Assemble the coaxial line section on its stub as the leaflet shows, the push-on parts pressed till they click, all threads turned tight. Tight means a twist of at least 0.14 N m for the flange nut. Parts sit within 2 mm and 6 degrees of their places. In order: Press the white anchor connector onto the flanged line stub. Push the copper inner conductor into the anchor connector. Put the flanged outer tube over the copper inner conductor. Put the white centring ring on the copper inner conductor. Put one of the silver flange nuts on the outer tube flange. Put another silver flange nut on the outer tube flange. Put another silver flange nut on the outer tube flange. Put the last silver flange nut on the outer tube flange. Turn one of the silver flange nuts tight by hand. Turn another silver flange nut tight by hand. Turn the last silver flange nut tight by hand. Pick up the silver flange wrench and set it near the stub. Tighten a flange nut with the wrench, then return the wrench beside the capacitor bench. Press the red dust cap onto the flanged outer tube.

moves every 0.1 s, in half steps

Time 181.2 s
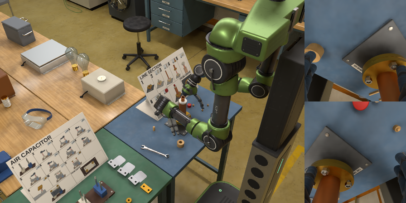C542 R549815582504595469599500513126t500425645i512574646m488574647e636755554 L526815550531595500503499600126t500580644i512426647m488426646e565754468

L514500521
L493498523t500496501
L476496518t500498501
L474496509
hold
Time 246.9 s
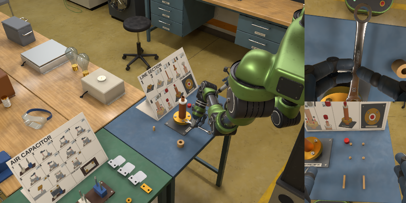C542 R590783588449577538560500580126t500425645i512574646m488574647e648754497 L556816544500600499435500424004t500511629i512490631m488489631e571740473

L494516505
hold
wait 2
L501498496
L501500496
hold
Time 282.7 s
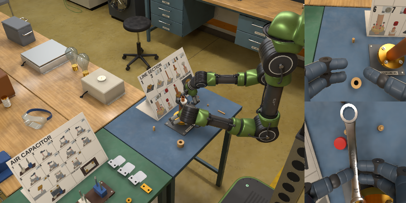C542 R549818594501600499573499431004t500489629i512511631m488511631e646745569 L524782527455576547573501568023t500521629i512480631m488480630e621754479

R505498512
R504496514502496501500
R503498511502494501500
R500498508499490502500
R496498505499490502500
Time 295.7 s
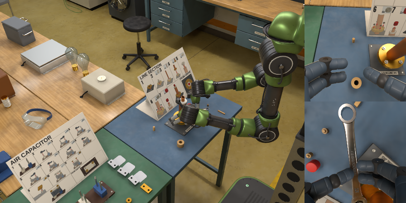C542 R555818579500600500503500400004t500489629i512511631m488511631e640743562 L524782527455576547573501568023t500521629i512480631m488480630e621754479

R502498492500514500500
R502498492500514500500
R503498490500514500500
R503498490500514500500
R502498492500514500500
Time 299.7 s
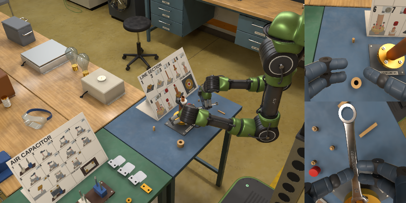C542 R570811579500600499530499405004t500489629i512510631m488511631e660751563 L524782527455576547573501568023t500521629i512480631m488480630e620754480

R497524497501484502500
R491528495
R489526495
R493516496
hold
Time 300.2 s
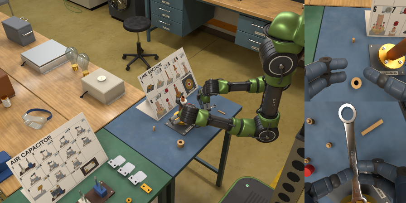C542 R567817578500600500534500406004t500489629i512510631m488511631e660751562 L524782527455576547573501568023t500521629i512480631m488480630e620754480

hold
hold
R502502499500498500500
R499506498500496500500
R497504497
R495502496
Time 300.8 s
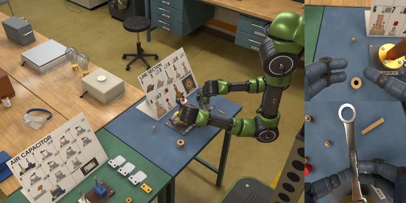C542 R567818577500600500536500407004t500489629i512510631m488511631e659751562 L524782527455576547573501568023t500521629i512480631m488480630e620754480

R495498496
R495498496
hold
hold
R502498499
R503498497500502500500
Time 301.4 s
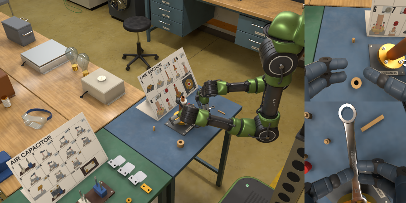C542 R566818577500600500536500407004t500489629i512510631m488511631e658750562 L524782527455576547573501568023t500521629i512480631m488480630e620754480

R504498495
R504498493500504500500
R504498493500506500500
R505498491500508500500
R505498491500508500500
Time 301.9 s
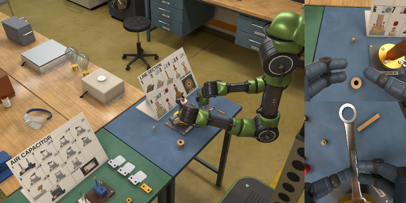C542 R566818575500600500531500405004t500489629i512510631m488510631e657750562 L524782527455576547573501568023t500521629i512480631m488480630e620754480

R507498492500510500500
R505498491500510500500
R505498491500510500500
R505498491500510500500
R505498491499508502500
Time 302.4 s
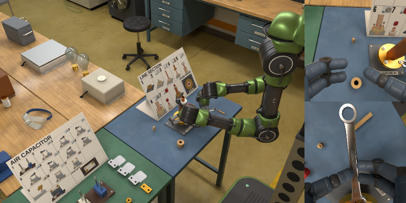C542 R566818574500600500523500403004t500489629i512510631m488510631e656750561 L524782527455576547573501568023t500521629i512480631m488480630e621754480

R505498491499508502500
R505498491500510500500
R504498493500510500500
R504498493500510500500
R504498493500508500500
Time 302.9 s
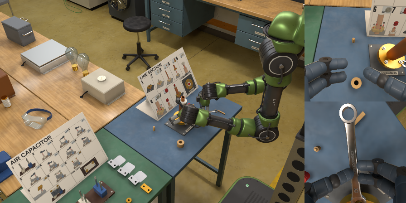C542 R567818572499600500515500401004t500489629i512510631m488510631e655750561 L524782527455576547573501568023t500521629i512480631m488480630e621754480

R503498490500510500500
R503498490500510500500
R503498490500510500500
R502498492500508500500
R504498493500510500500
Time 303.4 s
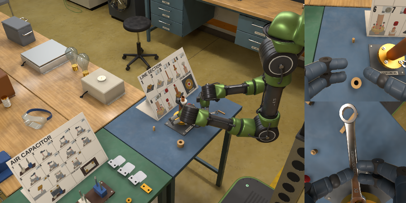C542 R567818570500600500507500400004t500489629i512510631m488510631e654749560 L524782527455576547573501568023t500521629i512480631m488480630e620754479

R505498491500510500500
R503498490500510500500
hold
R499498496500504500500
hold
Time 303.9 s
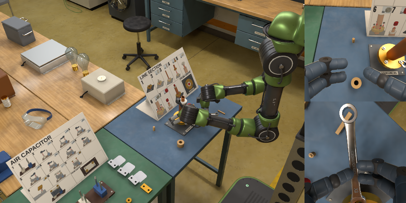C542 R567818569500600500501500400004t500489629i512510631m488510631e652748559 L524782527455576547573501568023t500521629i512480631m488480630e620754479

hold
hold
R496498501
R494498500499496502500
R494498500
R500500500500498500500
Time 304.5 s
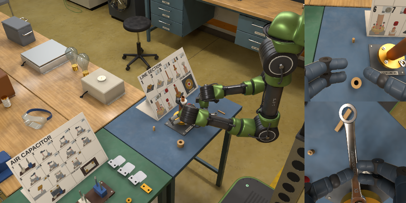C542 R565818569499600500502500400004t500489629i512510631m488510631e651748559 L524782527455576547573501568023t500521629i512480631m488480630e620754479

R501500498500504500500
R504498495500508500500
R502498492500510500500
R502498492500512500500
R502498492500514500500
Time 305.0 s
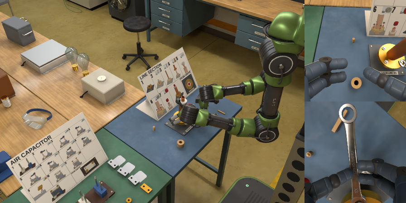C542 R565818568500600500496500400004t500489629i512510631m488510631e650747559 L524782527455576547573501568023t500521629i512480631m488480630e620754480

R503498490500514500500
R503498490500514500500
R502498492500512500500
R502498492500514500500
R502498492500514500500
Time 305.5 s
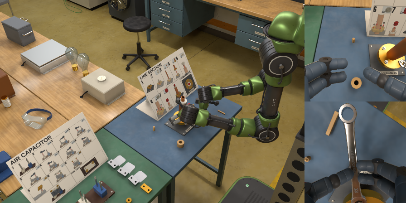C542 R565818566500600500485500401004t500489629i512510631m488511631e647746558 L524782527455576547573501568023t500521629i512480631m488480630e620754480

R502498492500514500500
R502498492500514500500
R502498492500512500500
R502498492500514500500
R500498492500514500500
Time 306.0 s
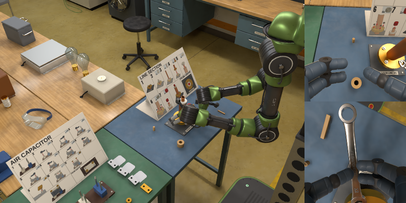C542 R565818564500600500475500403004t500489629i512510631m488511631e645745557 L524782527455576547573501568023t500521629i512480631m488480630e621754479

R500498492500514500500
R500498492500514500500
R500498492500514500500
R500498492500514500500
R500498492500514500500
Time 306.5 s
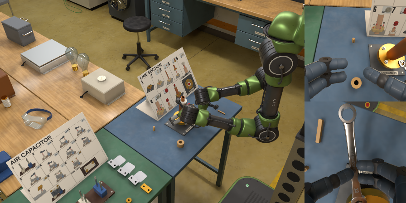C542 R564818562500600501465501406004t500489629i512510631m488511631e642744557 L524782527455576547573501568023t500521629i512480631m488480630e621754479

R500498492499514502500
R500498492499514502500
R500498494500514500500
R500498494500514500500
R500498492500514500500
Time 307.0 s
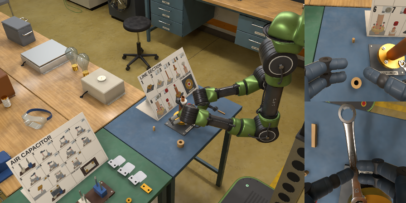C542 R564818560500600501456501410004t500489629i512510631m488511631e639742556 L524782527455576547573501568023t500521629i512480631m488480630e621754479

R500498492500514500500t500515490m500486490
R500498494498514499500
R500498494498514499500
R500498494500514500500
R500496492500514500500
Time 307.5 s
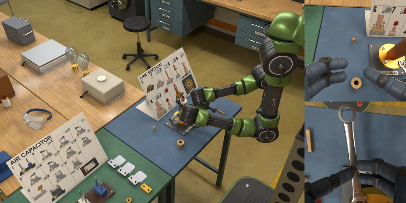C542 R563818559500600501447501415004t500489629i512510631m488511631e636740555 L524782527455576547573501568023t500521629i512480631m488480630e621754479

R498496491500514500500
R498498491499514502500
R498498493499514502500
R500498494500514500500
R498496493500516500500
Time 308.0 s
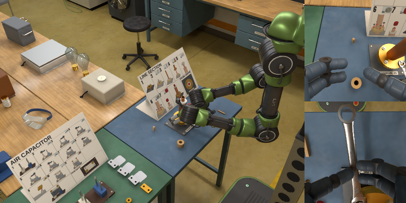C542 R562818557500600501439501421004t500489629i512510631m488511631e633738555 L524782527455576547573501568023t500521629i512480631m488480630e621754479

R498498493500516500500
R498498493500514500500
R498498493499514502500
R498498493499514502500
R500498494500514500500
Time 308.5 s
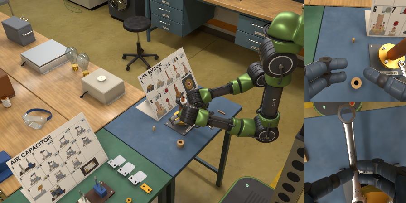C542 R561818555500600501431501428004t500489629i512510631m488511631e630736554 L524782527455576547573501568023t500521629i512480631m488480630e621754479

hold
hold
hold
R506496502499500502500
R506498502499496502500
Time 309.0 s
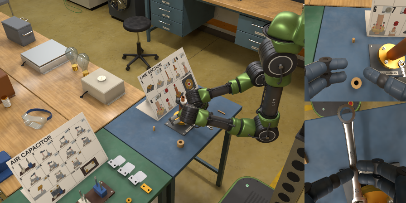C542 R560818555500600501429501430004t500489629i512510631m488511631e629735554 L524782527455576547573501568023t500521629i512480631m488480630e621754479

R507498504499494502500
R510498503500494500500
R513496500500496500500
R518498495
R523498492
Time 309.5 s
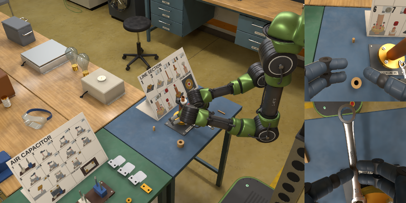C542 R562818555500600501432501427004t500489629i512510631m488511631e632737554 L524782527455576547573501568023t500521629i512480631m488480630e621754479

R523498492
R521496494499500504500
R517496493500500508500
R517494493499500510500
R519492493499500510500t500516489i500488493m500487492
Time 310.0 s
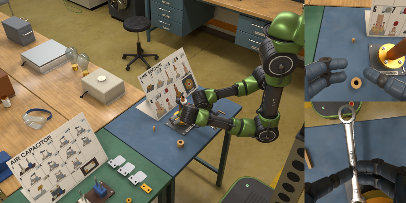C542 R566817553496600500432498427004t500489629i512510630m488510630e639742555 L524782527455576547573501568023t500521629i512480631m488480630e621754479

R521492492499500510500
R523492492499498510500
R526496495498492514500
R529500500496488520500
R537498509499482525500
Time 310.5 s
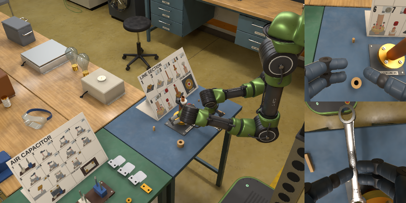C542 R570816552486599498435490424004t500489629i512510630m488510630e651748556 L524782527455576547573501568023t500521629i512480631m488480630e620754479

R547490518503478526500
R563478527507478525500
R574468533508480521500
R570468532507482517500
R557474526506486514500
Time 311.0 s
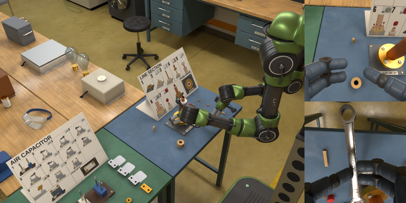C542 R583812558469595498451483415004t500489629i512510630m488510630e676754561 L524782527455576547573501568023t500521629i512480631m488480630e620754480

R535484515
hold
R504498501502500501500
Rt500517488m500488493
hold
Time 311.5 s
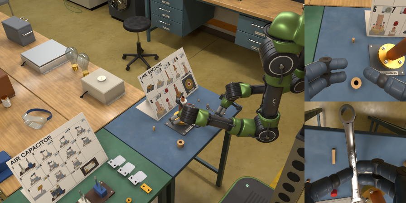C542 R587810560466594499454483413004t500489629i512510630m488510630e682755562 L524782527455576547573501568023t500521629i512480631m488480630e620754479

hold
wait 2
R502500499
R502500499
hold
hold
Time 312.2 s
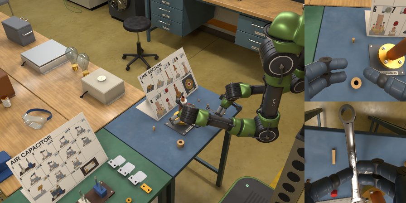C542 R587810560466594499454483413004t500489629i512510630m488510630e682755562 L524782527455576547573501568023t500521629i512480631m488480630e620754479

B500502500
B501508500
B502516500
B502524500
B503532500
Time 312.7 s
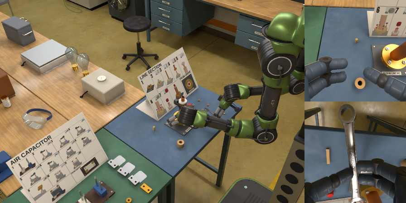C542 R583810556466594499454482413004t500489629i512510630m488510630e678755558 L520782524455576546573502568023t500521629i512480631m488480630e616754475

Rt500517487m500488494 B504539500
B504545501
B504550501
B505554500
B506558500
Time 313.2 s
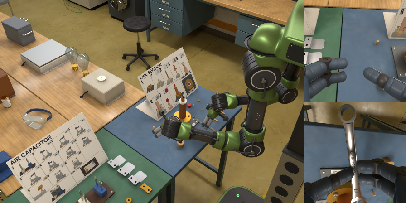C542 R564810538466594499454483413004t500489629i512510631m488510631e659755540 L500782505455576547573501568023t500521629i512480631m488480630e597754458

B506561500
B506562500
B506562501
B505561501
B505559500
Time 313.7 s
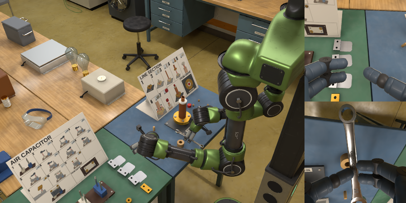C542 R538810514466594499454483413004t500489629i512510631m488510631e634755517 L475782482455576547573501569023t500521629i512480631m488480630e572754434

B505555500
B505551501
B505546501
B504540500
B503533500
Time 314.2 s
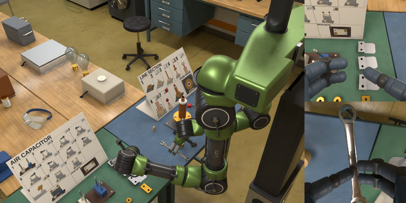C542 R518810495466594499455483413004t500489629i512510631m488510631e614755499 L455782463455576547573501569023t500521629i512480631m488480630e552754416

B502526500
B502519500
B501510500
hold
hold
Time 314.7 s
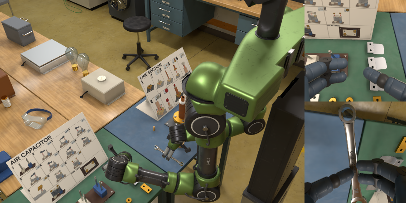C542 R512810489466594499455483413004t500489629i512510631m488510631e608755493 L449782457455576547573501569023t500521629i512480631m488480630e546754410

R496504513499500496500
R480510523501500490500
R461520540501500482500
R450526556503500476500
R441532570502500471500
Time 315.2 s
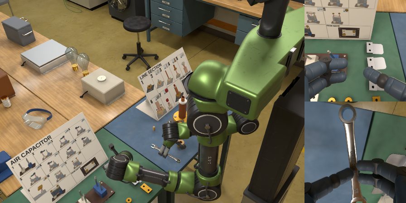C542 R507814496476597500453488412004t500489629i512510631m488511631e598754492 L449782457455576547573501569023t500521629i512480631m488480630e546754410

R441536578503500470500
R443540577501498469500
R452540567500498471500
R469538547500498479500
R486536525499498489500
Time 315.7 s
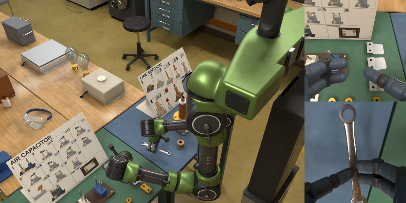C542 R495823512498600500453499412004t500489629i512510631m488511631e572746494 L449782457455576547573501569023t500521629i512480631m488480630e546754410

R497524510
hold
R502500501
hold
hold
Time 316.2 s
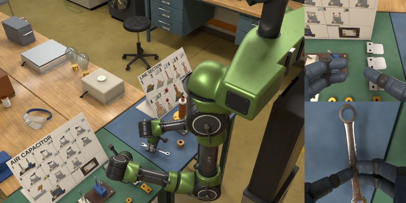C542 R494826513500600500453500412004t500489629i512510631m488511631e569744495 L449782457455576547573501569023t500521629i512480631m488480630e546754410

hold
hold
hold
R502498499
hold
R500498500
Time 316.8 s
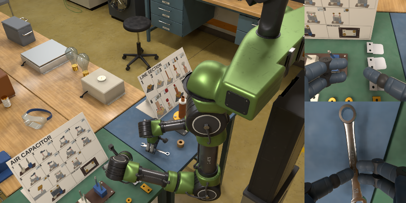C542 R494827513500600500453500412004t500489629i512510631m488511631e569744495 L449782457455576547573501569023t500521629i512480631m488480630e546754410

hold
R502498501
hold
R504504499
R502514499502500501500
R501522498t500517486m500488494
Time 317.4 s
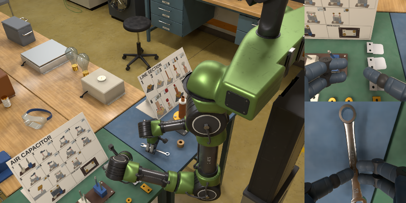C542 R494828513500600500453500412004t500489629i512510631m488511631e568744495 L449782457455576547573501569023t500521629i512480631m488480630e546754410

R501524498
R501520498
R502516499
R502510501t500515489i500485490m500486492
Rt500513492i500484489m500485491
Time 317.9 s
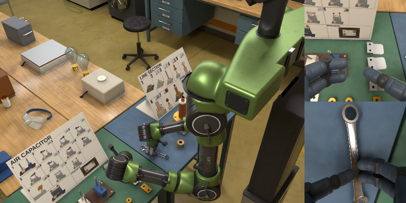C542 R494832513500600500453500412003t500491626i512512633m488512633e566743495 L449782457455576547573501569023t500521629i512480631m488480630e546754410

hold
hold
hold
hold
R504502499
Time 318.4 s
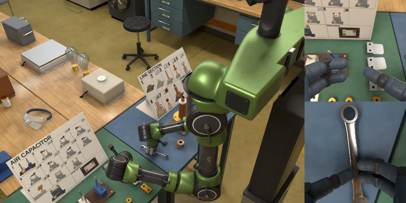C542 R494832513500600500453500412004t500490628i512511632m488512633e565743495 L449782457455576547573501569023t500521629i512480631m488480630e546754410

hold
Rt500508496i500492495m500493496
Rt500500499i500500501m500500501
Rt500499499i500502500m500502500
Rt500497499i500504500m500504500
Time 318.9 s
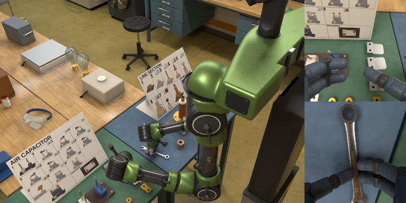C542 R494833513500600500453500412004t500490628i512511632m488511633e565743495 L449782457455576547573501569023t500521629i512480631m488480630e546754410

Rt500496500i500505500m500505500
Rt500491501i500509499m500509499
Ri500507500m500507499
Rt500494501i500504499
Rt500497501m500501499
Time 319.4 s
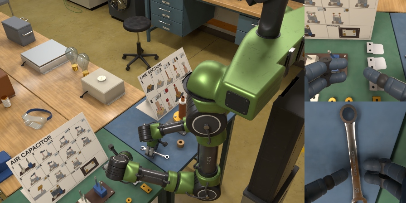C542 R494833513500600500453500412023t500480628i512520631m488520631e565743495 L449782457455576547573501569023t500521629i512480631m488480630e546754410

hold
R502490501
R502476501
R502466501
R502460501
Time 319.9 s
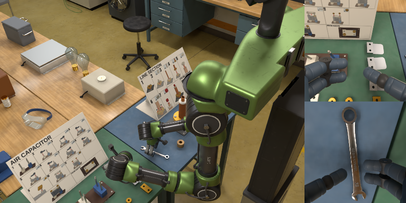C542 R494829513500600500453500412024t500479629i512520631m488520631e567744495 L449782457455576547573501569023t500521629i512480631m488480630e546754410

R502466501
R502478501
hold
hold
hold
R504500499t500499501
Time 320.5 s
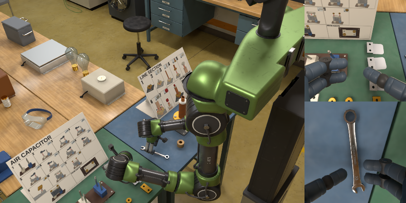C542 R494825513500600500453500412024t500479629i512520631m488520631e568744495 L449782457455576547573501569023t500521629i512480631m488480630e546754410

Rt500493507i500506506m500506506
Rt500476516i500523515m500522515
Rt500459516i500541516m500541516
Rt500458509i500545509m500545509
hold
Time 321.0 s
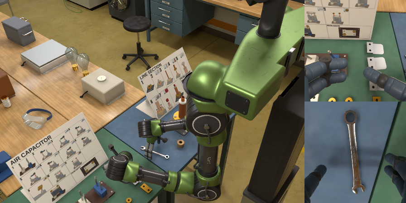C542 R494825513500600500453500412112t500435647i512565648m488564648e569744495 L449782457455576547573501569023t500521629i512480631m488480630e546754410

Rt500487499i500516498m500516498
Rt500493499
hold
R503496503t500503500i500496500m500496500
R506490516499500498500t500511500i500488500m500488500
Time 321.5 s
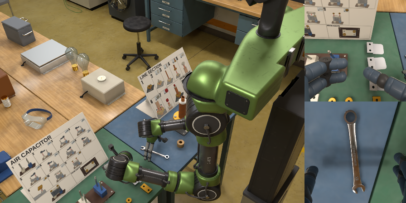C542 R494825513500600500453500412125t500428646i512571647m488571647e569744495 L449782457455576547573501569023t500521629i512480631m488480630e546754410

R510480535497500495500i500488500
R517470562494500494500t500510499i500489499m500490499
R525464583492500491500t500510499i500489499m500489499
R532464602491500489500t500511500i500489500m500489500
R535464611491498487500t500511500i500488500m500488500
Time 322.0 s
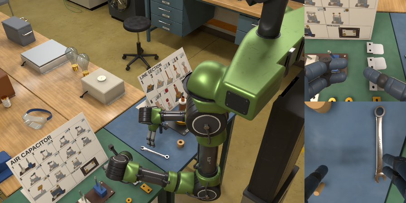C542 R498818529506600495453498412089t500446646i512552646m488552646e570745500 L449782457455576547573501569023t500521629i512480631m488480630e546754410

R536468615491498487500t500512500i500487500m500487500
R538470616492498485500t500511500i500488500m500488500
R542474617494496486500t500511500i500488500m500488500
R542474615494496486500t500512500i500488500m500488500
R545474614494496486500t500511500i500495500m500495500
